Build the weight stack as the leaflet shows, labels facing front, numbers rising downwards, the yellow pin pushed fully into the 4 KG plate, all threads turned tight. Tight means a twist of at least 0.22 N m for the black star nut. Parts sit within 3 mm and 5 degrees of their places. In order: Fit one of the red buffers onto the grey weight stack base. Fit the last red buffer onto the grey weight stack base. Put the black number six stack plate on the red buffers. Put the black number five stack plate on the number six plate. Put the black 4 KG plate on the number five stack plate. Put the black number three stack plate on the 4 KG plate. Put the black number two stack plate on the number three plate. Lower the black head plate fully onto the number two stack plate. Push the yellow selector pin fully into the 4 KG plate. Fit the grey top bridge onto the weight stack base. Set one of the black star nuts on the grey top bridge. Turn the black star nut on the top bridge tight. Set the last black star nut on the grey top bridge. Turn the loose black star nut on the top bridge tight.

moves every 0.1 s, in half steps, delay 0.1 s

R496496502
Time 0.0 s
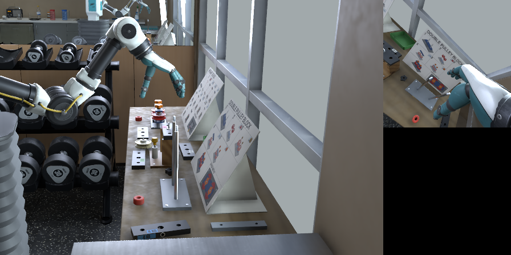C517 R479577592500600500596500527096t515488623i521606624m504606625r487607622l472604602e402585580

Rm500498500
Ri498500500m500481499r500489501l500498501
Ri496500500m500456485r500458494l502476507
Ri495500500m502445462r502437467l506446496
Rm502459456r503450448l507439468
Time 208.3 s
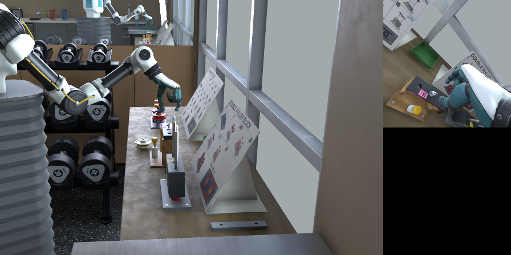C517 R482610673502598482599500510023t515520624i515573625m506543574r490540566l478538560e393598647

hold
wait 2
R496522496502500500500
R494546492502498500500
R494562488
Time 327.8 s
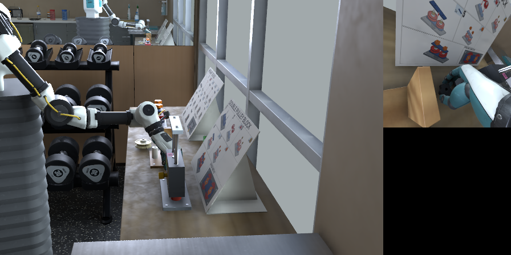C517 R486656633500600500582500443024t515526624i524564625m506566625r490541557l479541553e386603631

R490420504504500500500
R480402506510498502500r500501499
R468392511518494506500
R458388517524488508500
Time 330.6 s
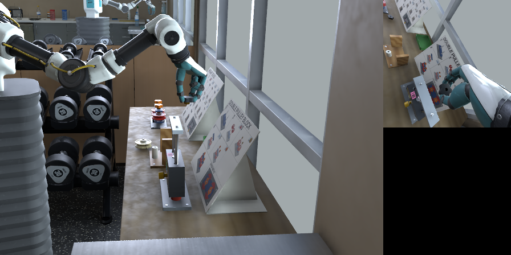C517 R500581591495600495573507568024t515526624i524564625m506566625r490542556l478541551e415564590

R498532402508490492500
R489528426508496492500
R485518456
R488506482
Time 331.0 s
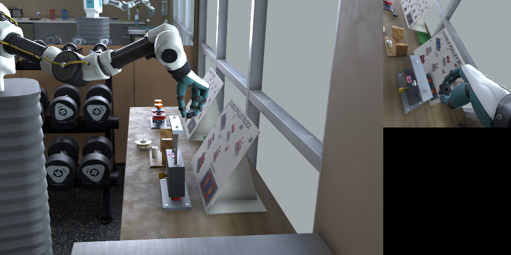C517 R501587573499600500569500573024t515526624i524564625m506566625r490542556l478541551e414557582

hold
hold
hold
hold
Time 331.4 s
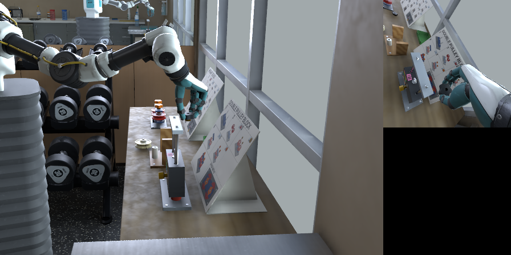C517 R500588572500600500569500573024t515526624i524564625m506566625r490542556l478541551e413557580

R494496500
hold
hold
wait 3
R494496504
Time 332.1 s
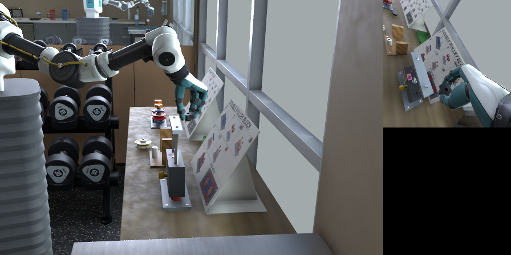C517 R500588572500600500569500572024t515526624i524564625m506566625r490542556l478541551e413557579

hold
R492496504
hold
hold
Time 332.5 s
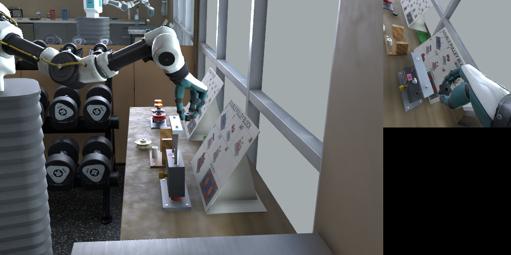C517 R500588572500600500569500573024t515526624i524564625m506566625r490542556l478541551e413558579

R496494502
hold
R490496508
R482498514
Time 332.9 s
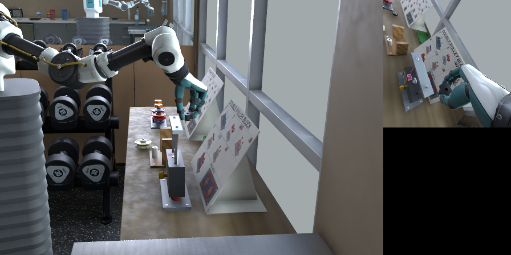C517 R500588572500600500569500572024t515526624i524564625m506566625r490542556l478541551e413558579

R474500517
R472500519
R472500519
R474502521
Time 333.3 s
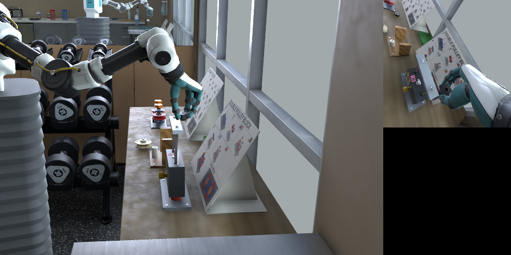C517 R496589575500600500569500572024t515526624i524564625m506566625r490542556l478541551e408563575

R476504520
R478508520
R484514514
R490518508502498500500
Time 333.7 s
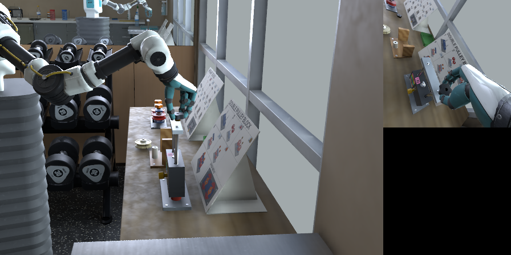C517 R492590579500600500569500572024t515526624i524564625m506566625r490542556l478541551e403567571

R494512502
R496504502
hold
hold
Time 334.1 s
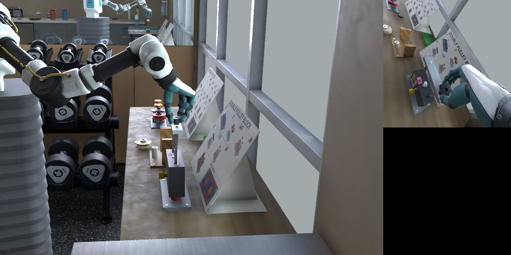C517 R492593579500600500568500573024t515526624i524564625m506566625r490542556l478541551e402568569

hold
hold
R498494500
hold
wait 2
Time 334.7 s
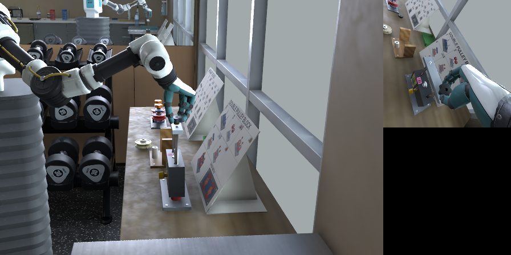C517 R492593579500600501568500573024t515526624i524564625m506566625r490542556l478541551e402568570

R496502504498502498500
R496506504
R496506502
R496502502
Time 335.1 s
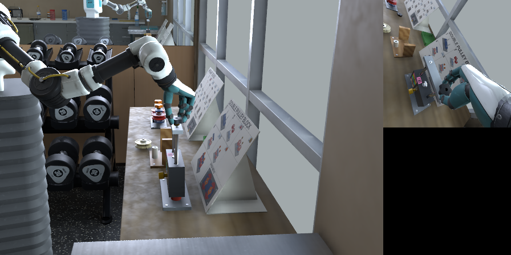C517 R492594579501600500569500572024t515526624i524564625m506566625r490542556l478541551e401569569

R496502502
R496500502500506500500
R496500502500532500500
R496500502500560500500t503521494i498488496r500501500
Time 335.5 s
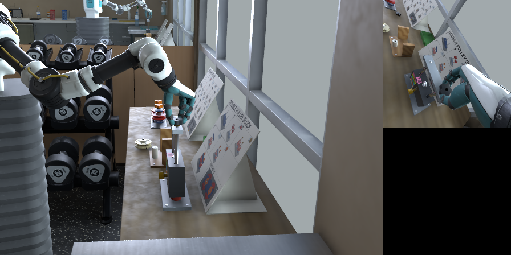C517 R492594579501600500571500570024t515526624i524564625m506566625r490542556l478541551e401569569

R496500500500584500500
R496500500500596500500
R496500502500606500500
R496500502500614500500
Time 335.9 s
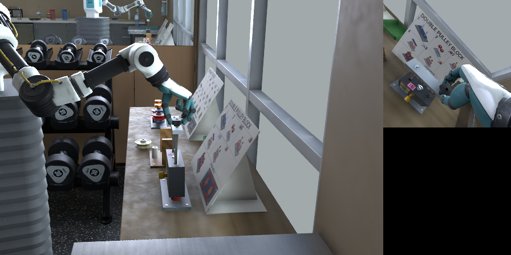C517 R492595579500600500597500524024t514526624i524564625m506566625r490543556l478541551e394574565

R496500502500620500500
R496500502500622500500t505521494i497487496
R494500502500624500500
R494502502500624500500
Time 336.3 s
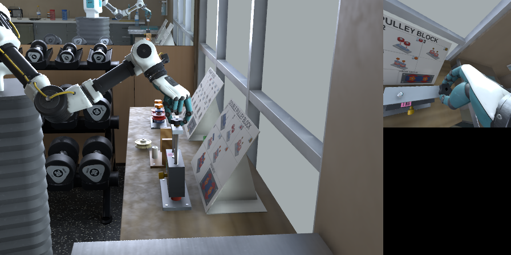C517 R492595579501600500586500449024t515526624i524564625m506566625r490543556l478541551e398584582

R494502504498622502500
R494502504498622502500
R494500506498610502500
R496500506500594500500
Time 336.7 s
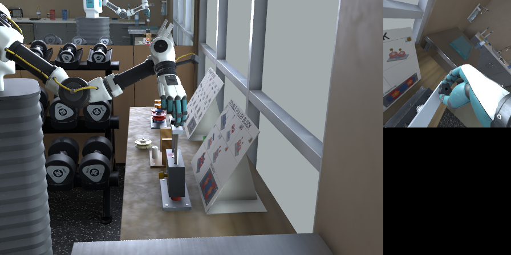C517 R492595578501600500523500403024t517526624i524565625m506566625r490543556l478541551e410580604

R496498504500564500500
R496494504500532500500
R496492504
hold
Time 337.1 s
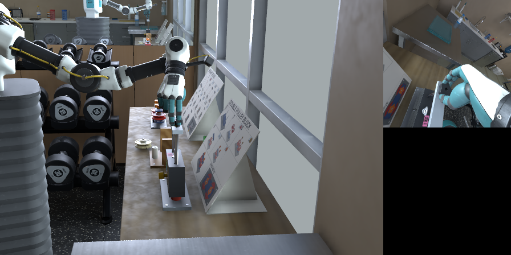C517 R492595579501600500487500401024t517526624i524565626m506566625r490543556l478541551e417569612

Rt502520494
R496494506500500500500
hold
Rt501514496i498490497m500492497
R496496504500502500500t500504499i499497499m500498499
R496498504t500499500i500501500m500501500
R496500504t500497500i500503500m500503500
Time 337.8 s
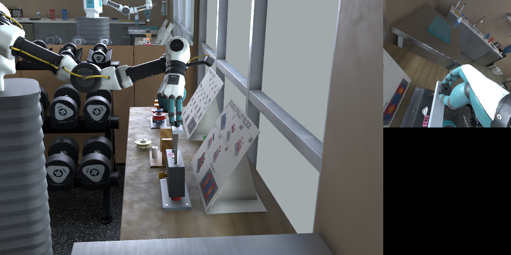C517 R492594579500600499486499401025t516526624i524565626m506567625r490543556l478541551e417569612

Rt500495500i500506500m500505500
Rt499489500i500512499m500510500r500500503l501498503
R496498502500494500500t499493500i499512499m500511500r500500504l500498505
R496496500500468500500i499507499m500505500r500499504l500499504
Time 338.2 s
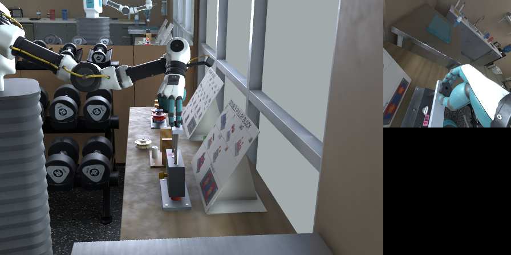C517 R492595579500600499486499401038t516520624i524573626m506573625r490543557l478541552e417569612

R496494500500436500500i499500500r500497504l500500502
R496494498500406500500m500498500r500497504l500500502
R498494500500388500500
R498496500500378500500i501499500r500500502
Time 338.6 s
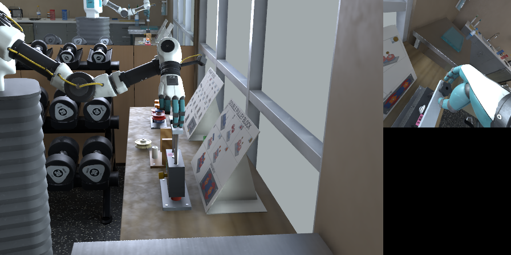C517 R492595579500600500521500402047t515516624i523578625m506578625r490540563l478540556e412579606

R498496502500372500500r500500502l501500502
R498496502500372500500
R498494502500374500500
R498494504502380500500l500500501
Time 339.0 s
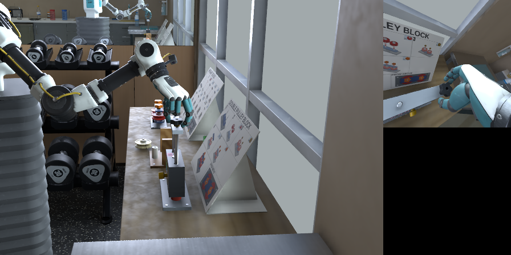C517 R492595579500600499586500449046t515516624i524578625m506577625r490540565l479539558e400585585

R498494504502384500500
R498494504502390500500
R498496500502396500500
R500494500504404500500t500505500i500495500m500494500
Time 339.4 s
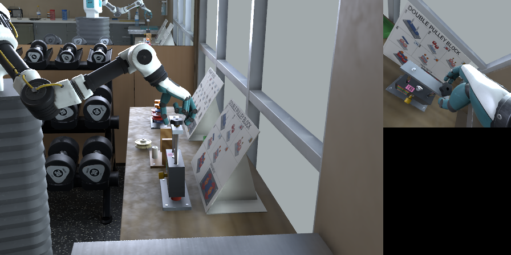C517 R491595579500600498597501525046t515516624i524578625m506577625r490540566l478539559e394576567

R500494502504426498500t500511500i500489500m500488500
R500494504502450498500t500501500i500498500m500498500
R498496502500476500500t500508499i499497500m500497499r500501499l500500499
R496496502500490500500t501517496i499493498m500494497r500500498l501500497
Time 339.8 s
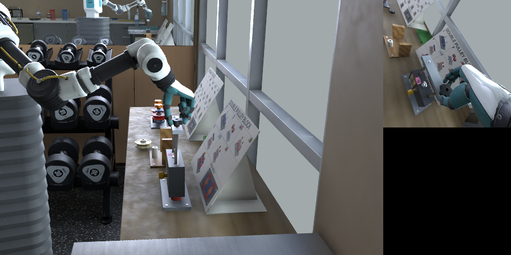C517 R492595579501600499572500569032t515522624i524570625m506569625r490540566l478539559e400570568

Rt502529492i498486497m500486496r500500497
Rt503529491i499487497m500487496r500500497
Rt503528490i499489497m500485495r500500497l501500498
R498496504500506500500r500500497l500500498
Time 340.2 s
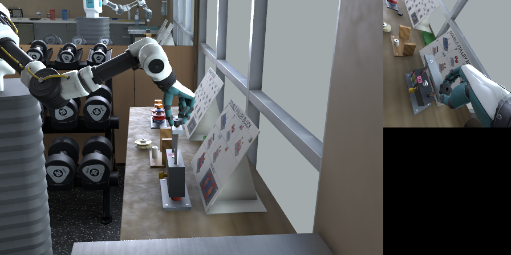C517 R492595579501600499569500573025t515527624i523566624m506569625r490540563l479539556e401569569

R498496502500532500500t502526491i498490497r500500497l500500498
R498496502500562500500t502523492i498491498m499487496r500500497l500500498
R498496502500586500500t502521493i498493498m499488496l500501498
R498498502500596500500t502518495i499494499m500490497r500501498l500501498
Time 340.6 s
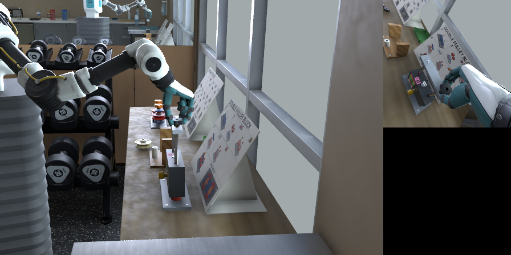C517 R492595579500600499581500559024t515527624i524565624m506568625r491540559l479539554e397571566

R498498502500604498500t501515496i499495499m501492498
R498498502500612498500t501513497l500501499
R498498502500618498500t501512497i499496499m500493498r499501499l500501499
R498498502500622500500t501511497
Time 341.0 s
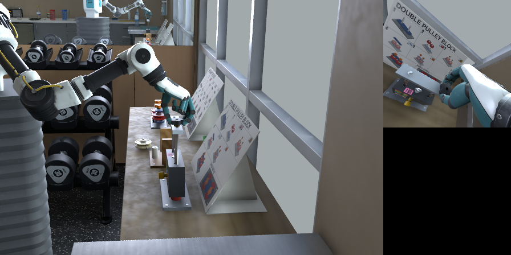C517 R492595579501600500600499496025t515527624i524566625m506569625r491541557l479541552e394580570

R498498502500622502500t502510497r499501499l500501499
R498498502500622502500r500502499
R496498502500622502500t502512497
R494498502500622502500t502515496i499495498m500492497
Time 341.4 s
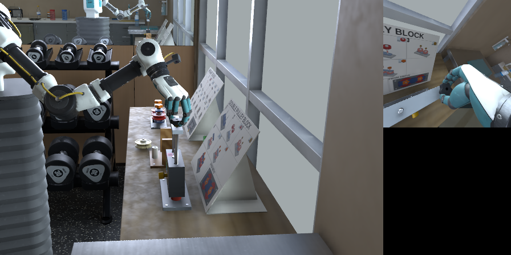C517 R492595579501600501567500426026t515526624i524566625m506568625r490542556l478542551e404585594

R494498502498610502500t502516496m500491497
R494498504498592502500
R494496504498562502500t501507499i499497500m500496499
R494496502500532500500t500499500i500500501m500501500
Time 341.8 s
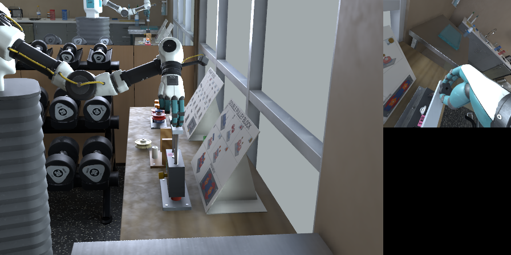C517 R492595579501600500500500400025t516527624i524566624m506568625r490543556l478542551e415574610

R496496502500512500500t499497500i500502500m500502500
Rt500495500i500504500m500504500
Rt500491500i500509500m500508500r500498502l500499502
R496496502t500492500i499510500m500508500r500499504l500499503
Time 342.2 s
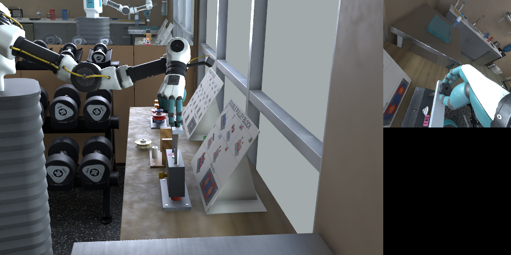C517 R492595579500600499485499401031t516524624i524569625m506571625r490543556l478542551e418569612

Ri499507500m500505500r500497505l501498506
Ri499502500m500501500r500499506l501499503
R496496500500492500500r500500504
R496496500500466500500i500499500r500501503l500500502
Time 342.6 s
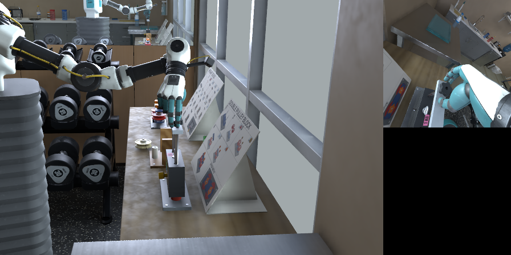C517 R492595579500600499485499401046t515517624i523578625m506578625r490540561l478540556e418569612

R496496500500436500500r500500502
R496496498500406500500r500500502
R496496500500388500500l500500502
R496496500500378500500r500500501
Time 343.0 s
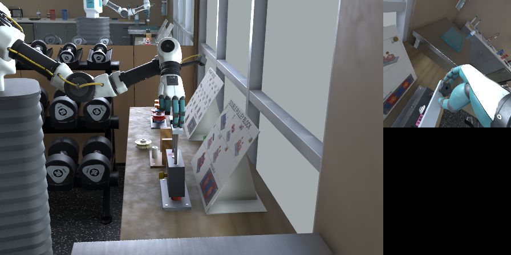C517 R492595579500600500521500402046t515516624i523577625m506578625r490541565l478540558e412579606

R498494502500374500500
R498494502500374500500l501499501
R498494504502376500500
R498496504502380500500
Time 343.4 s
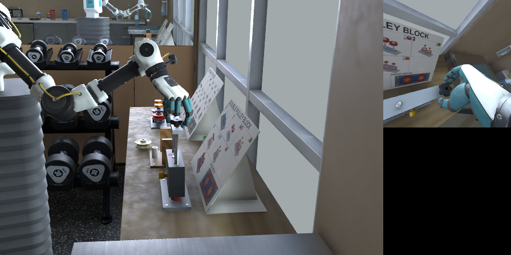C517 R492595579500600499586500449046t515516624i523577625m506578625r490541566l478540559e400585585

R498496504502386500500
R498494502502392500500
R500494502504398500500
R500494500504404498500t500506500i500495500m500494500
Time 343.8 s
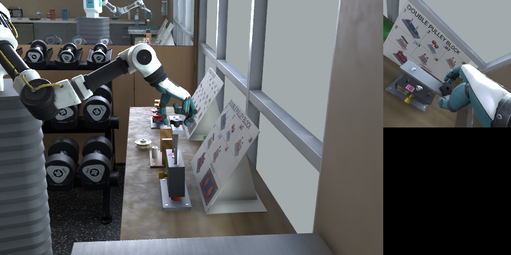C517 R491595579499600498597501524046t515516624i523577625m506578625r490540566l479539560e394576567

R500494502504426498500t500502500i500497500m500497500
R498494502502452498500t500509499i500496500m500496499r500500499l500500499
R498496504500476500500t499503500i500496500m500496500r500499500l500500499
R496496502500490500500t499503500i500496500l500500501
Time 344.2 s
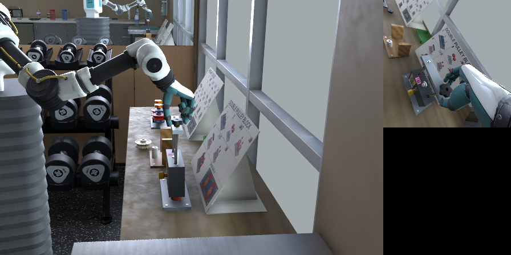C517 R492595579501600500573500568038t516520624i523574625m506574625r490540566l479539560e400570568

Rt500502501i500496501m500496501r500500501l500500501
Ri500496500m500496500
Rt500504500i500496500m500496500
R498496500500506500500t500506499i500497499m500497499r500500499l500500499
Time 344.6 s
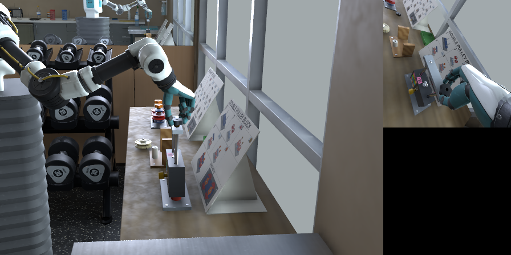C517 R492595579500600500570500572030t515524625i523568626m506569626r490540566l479539560e401569569

R498498500500532500500t501513497i499494499m500494498r500500497l500500497
R498498500500562500500l501500497
R496498500500584500500t501513497i499494499m500494498r500500497
R496496502500594500500t501513497i499494498r500500497l501501497
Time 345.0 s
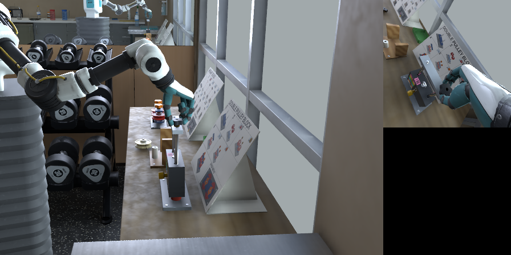C517 R492595579500600500582500557026t515526624i523566625m506568625r490540564l479539558e397571566

R498498502500604500500r500500497
R498498502500612500500i499493498r500500497l500500498
R498498502500618500500t502513497m500493498r500500497l500500498
R496496500500620500500
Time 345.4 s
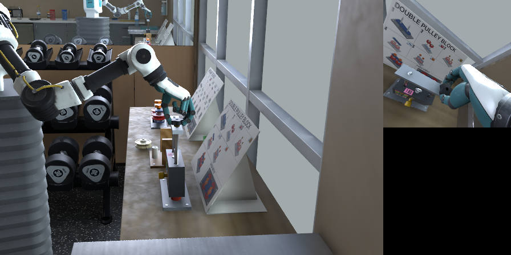C517 R492595579500600500600500495026t515526624i524566625m506568625r491540561l479540555e394580571

R496496500500622502500r500501497l500501498
R496498502498622502500
R496498502498620502500t501511497m500495498l500501498
R496498502498618502500i499494498m500496498r499501499
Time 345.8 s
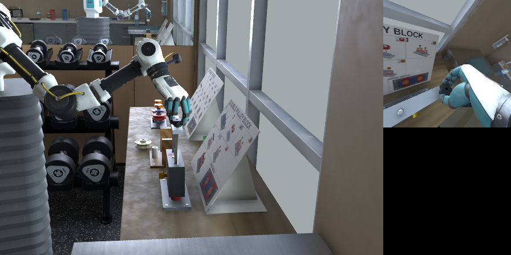C517 R492595579501600501565500424025t515526624i524566625m506567625r491541557l479541552e404585594

R494496502500608502500t501510497l500501499
R494496504498592502500t500509498i499495499m500497499
R494496502498562500500t500504499i499497499m500498499
R494496502500532500500t500499500i499500500m500499500r501500500l500499500
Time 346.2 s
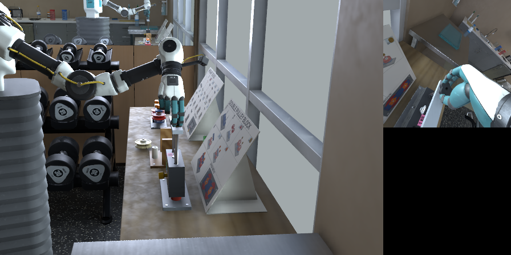C517 R492595579500600500500500400025t515526624i524567625m506567625r490541556l478542551e415573610

Rt500497500i500502500m500502500
R494496502500502500500t500496500i500504500m500504500
R496496502t500491500i500510500m500509500r500499502l500500501
Ri499510500r499499504l501499505
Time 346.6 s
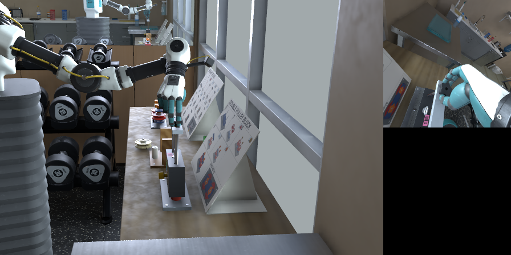C517 R492595579500600500486500401031t515524624i524569625m506569625r491541556l478541551e417569612

Rt500495500
Ri500501500r500500506
R498496502500494500500m501501500l500500502
R498496502500468500500r500500504l500500502
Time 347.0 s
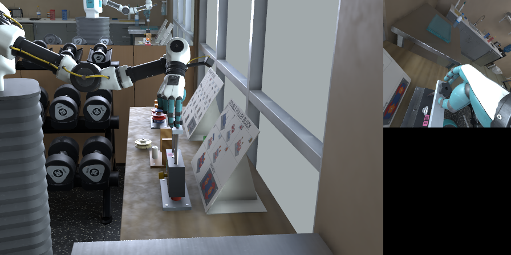C517 R492595579500600500486500401046t515516624i524579625m506577625r490540561l479540556e417569612

R498496500502436500500
R496496498502406500500r500500502l500500502
R496494500500388500500r500500501
R496496500500376500500
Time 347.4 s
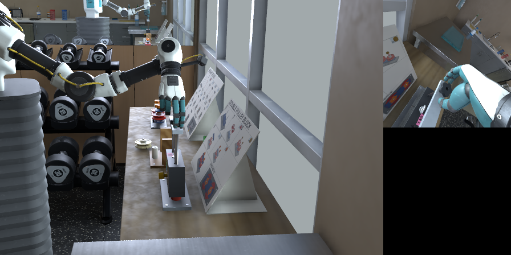C517 R492595579500600501521501402046t515516624i524578625m507578625r490540565l478540558e412578606

R498496502500372498500
R498496502500372498500l500499501
R498494504500374498500
R498494504502380500500
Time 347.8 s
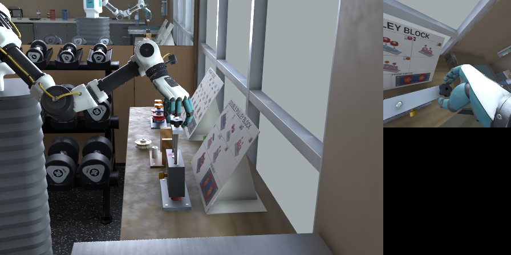C517 R492595579500600499587500450046t515516624i524578625m507578625r490540566l478539559e400585585

R498494504502384500500
R498494504504390500500l501500500
R498494502504396500500
R500494500504404500500t500506500i500494500m500494500
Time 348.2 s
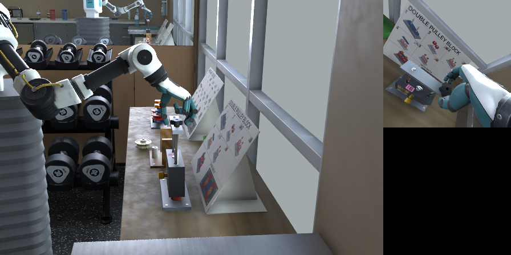C517 R492595579499600499597501525046t515516624i524578625m507578625r490540566l478539560e394576567

R500494502502424498500t500502500i500499500m500499500
R500496504502450498500t500512499i499494500m499495499r500500498l500501498
R498496502502476498500t500508500i500495500m500495500r499500500l500501500
R496496502t500503500m500496500r500500501
